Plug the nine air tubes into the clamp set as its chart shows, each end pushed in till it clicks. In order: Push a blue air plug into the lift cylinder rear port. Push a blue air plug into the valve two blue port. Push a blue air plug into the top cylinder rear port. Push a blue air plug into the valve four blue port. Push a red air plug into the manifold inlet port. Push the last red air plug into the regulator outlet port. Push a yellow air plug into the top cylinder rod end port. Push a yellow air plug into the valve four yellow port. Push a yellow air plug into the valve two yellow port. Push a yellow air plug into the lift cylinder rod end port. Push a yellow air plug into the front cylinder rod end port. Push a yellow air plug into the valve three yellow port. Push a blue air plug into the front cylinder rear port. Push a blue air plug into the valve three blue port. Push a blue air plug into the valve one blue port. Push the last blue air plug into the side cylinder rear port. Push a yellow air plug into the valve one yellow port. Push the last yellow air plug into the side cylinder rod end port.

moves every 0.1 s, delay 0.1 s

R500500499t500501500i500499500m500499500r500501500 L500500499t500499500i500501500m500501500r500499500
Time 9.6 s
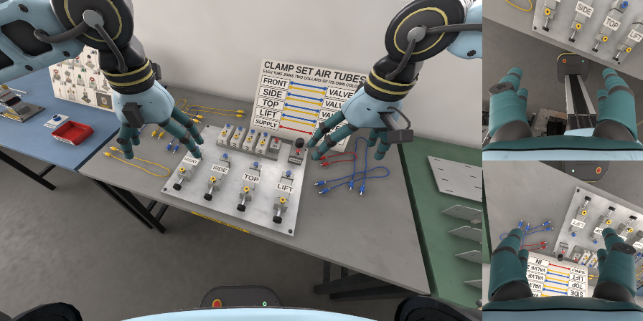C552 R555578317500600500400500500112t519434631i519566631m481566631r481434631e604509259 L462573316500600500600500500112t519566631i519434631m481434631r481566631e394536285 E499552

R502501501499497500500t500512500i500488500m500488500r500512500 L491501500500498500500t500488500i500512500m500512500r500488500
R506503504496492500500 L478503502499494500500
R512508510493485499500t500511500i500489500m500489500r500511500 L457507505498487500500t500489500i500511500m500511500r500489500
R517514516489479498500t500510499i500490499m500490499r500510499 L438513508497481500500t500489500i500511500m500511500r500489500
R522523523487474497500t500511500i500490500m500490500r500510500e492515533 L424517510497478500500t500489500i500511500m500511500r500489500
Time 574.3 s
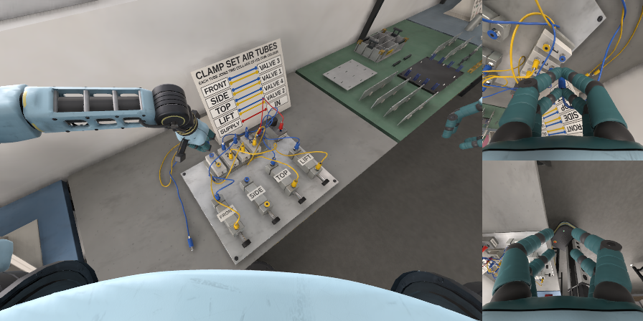C558 R639596325488599492553500415025t519480631i519521631m481520631r481479631e623549256 L470622343511594534405500531000t519504632i519493633m481493632r481506632e396550294 E502557

L500525503503502499500
L499517500t500490496i500514494m500512495r500489495
Lt500490495i500516492m500513494r500488494
Lt500489495i500517492m500515494r500486494
Lt500488494i500518491m500516493r500485493
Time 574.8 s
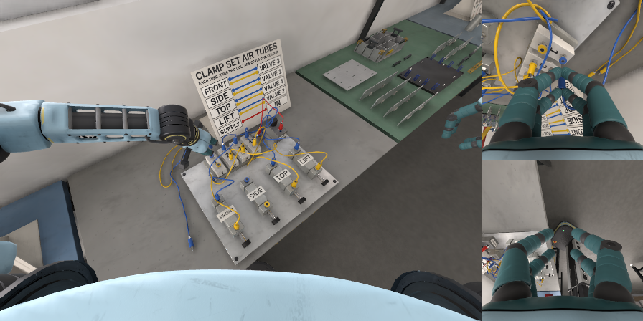C558 R639596325488599492553500415025t519480631i519521631m481520631r481479631e622549256 L471631346515591539406500535000t519504632i519493633m481492632r481506632e397554295 E502557

Lt500490495i500516492m500513494r500488494
Lt500491496i500513494m500511495r500490495
hold
Li500515493m500512494r500488494
Lt500490495i500516492m500513494r500487494
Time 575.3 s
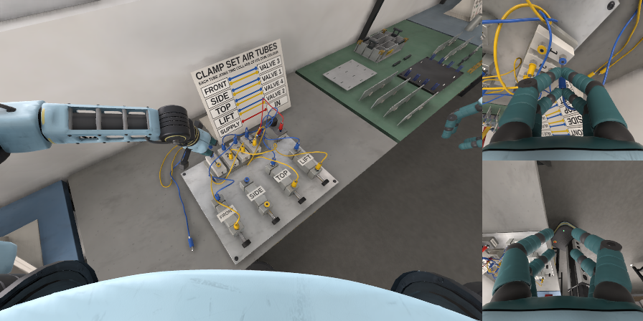C558 R639596325488599492553500415025t519480631i519521631m481520631r481479631e622549256 L471631346515591539406500535000t519504632i519493633m481493632r481506632e397554295 E502557

Lt500489495i500518492m500515493r500486493
Lt500488494i500519490m500516492r500484492
Lt500487493i500520489m500517491r500483491
Lt500491496i500513494m500510495r500490495
hold
hold
Li500515493m500512495r500489495
Lt500490495i500516492m500513494r500487494
Lt500489495i500517492m500514494r500486494
Lt500488494i500518491m500516492r500485492
Lt500491496i500513494m500511495r500490495
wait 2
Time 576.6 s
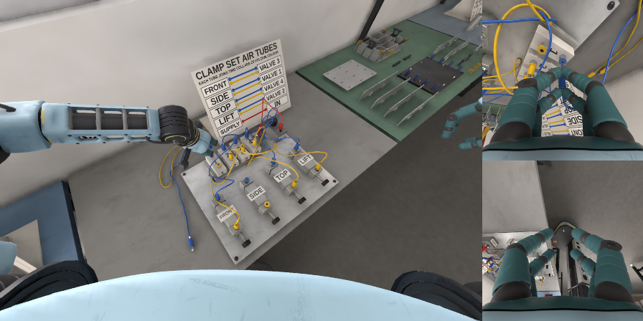C558 R639596325488599492553500415025t519480631i519521631m481520631r481479631e623549256 L471631346515591539406500535000t519504632i519493633m481493632r481506632e397554295 E502557

Li500515493m500512495r500489495
Lt500490495i500516492m500513494r500487494
Lt500489495i500517492m500514493r500486493
Li500519491m500515493r500485493
Lt500492496i500514494m500510495r500490495
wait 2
Lt500491496i500515493m500512495r500489495
Lt500490495i500516492m500513494r500488494
Lt500490496i500516493
Lt500492497i500514494m500511496r500490496
hold
Lt500492496
Lt500491496m500511495r500488495
Lt500490495i500516492m500513494r500487494
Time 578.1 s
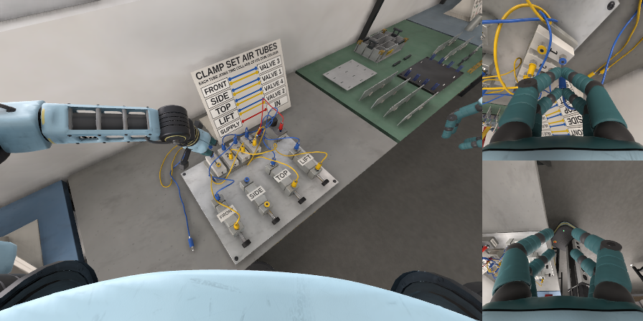C558 R639596325488599492553500415025t519480631i519521631m481520631r481479631e623549256 L471631346515591539406500535000t519503632i519493633m481493632r481506632e397554295 E502557

Lt500489495i500518492m500514493r500486493
Lt500488494i500519490m500515492r500485492
Li500520490m500517492r500483492
Lt500491496i500514494m500511495r500489495
Lt500492496m500510495r500490495
hold
Lt500491496i500515493m500511495r500489495
Lt500490495i500516492m500513494r500487494
Lt500489495i500517491m500514493r500486493
Lt500490495i500517492
Lt500492496i500514494m500510495r500490495
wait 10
L499506498496500504500
L499512497492500507500
L499515497492500507500
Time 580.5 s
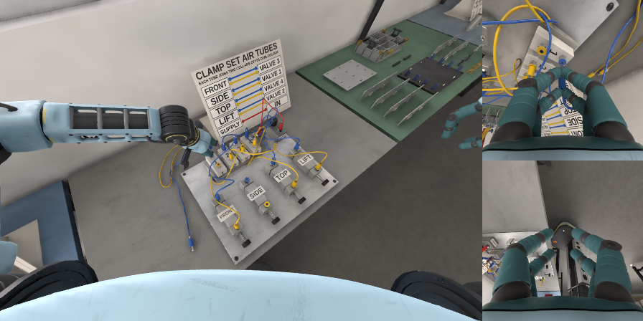C558 R639596325488599492553500415025t519480631i519521631m481520631r481479631e623549256 L471633345512593535406498535000t519504632i519492633m481492632r481506631e399554296 E502557

L499515498
L499512499
L498510498
L498509498
L499508498
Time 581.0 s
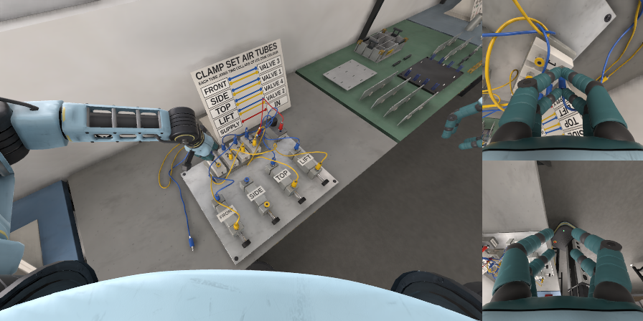C558 R639596325488599492553500415025t519480631i519521631m481520631r481479631e623549256 L470638345508595531407496535000t519504632i519492633m481492632r481506631e401556298 E502557

hold
hold
hold
hold
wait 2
L499507499
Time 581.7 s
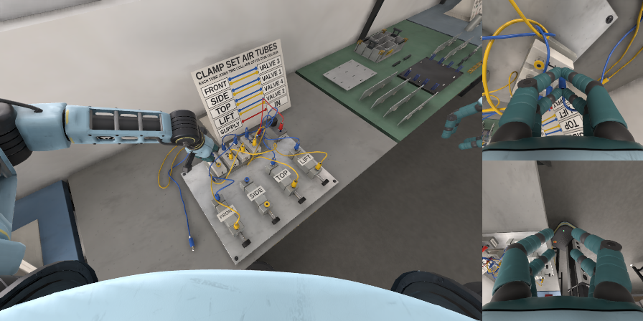C558 R639596325488599492553500415025t519480631i519521631m481520631r481479631e622549257 L470639345508594532407496535000t519504632i519492633m481493632r481506631e402557298 E502557

L499512499
L499516499
L499517499
L499516499
L499512499m500510496
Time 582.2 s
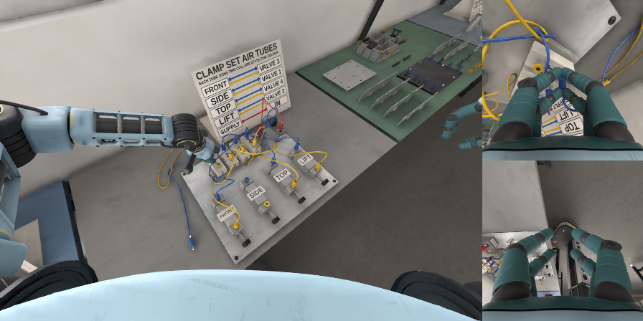C558 R639596325488599492553500415025t519480631i519521631m481520631r481479631e622549257 L470642346508594533406496535000t519504632i519492633m481493631r481506631e402559299 E502557

L498506498
L498501498i500514494e501497501
L498500498t500497497i500508495m500505497r500494498e501497501
Lt500506499i500498497m500496499r500503500e501497501
Lt500512499i500491498m500491500r500510500
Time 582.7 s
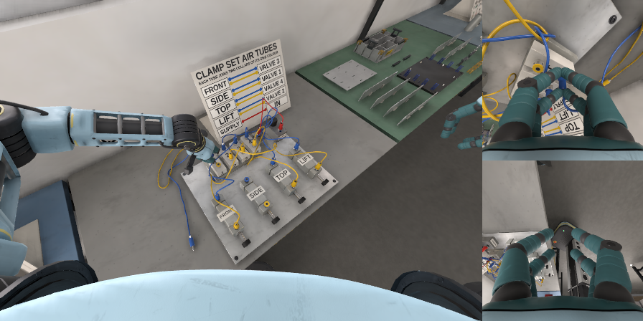C558 R639596325488599492553500415025t519480631i519521631m481520631r481479631e622549257 L470642345508594532407496535000t519504632i519493633m481493631r481507631e402558298 E502557

L499500498t500512500m500490500r500511500
Li500492500r500511500
Lr500505500
Lm500499500r500501500
hold
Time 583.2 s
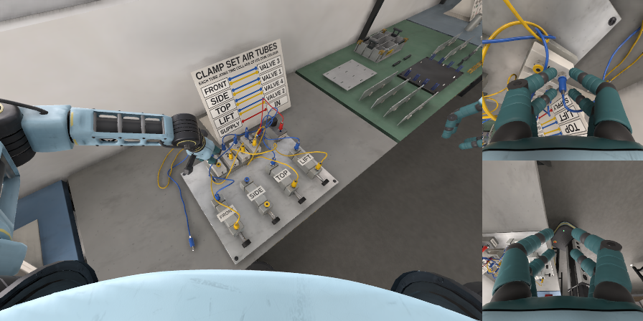C558 R639596325488599492553500415025t519480631i519521631m481520631r481479631e622549256 L470642345508595531407496535018t519517631i519483631m481483631r481518631e402558298 E502557

hold
L498486496t500502500i500498500m500498500r500502500
L497472491499499500500
L496457482493496502500
L495452474486493504500t500502500i500497500m500498500r500502500e496475497
L495458468479489506500i500498500
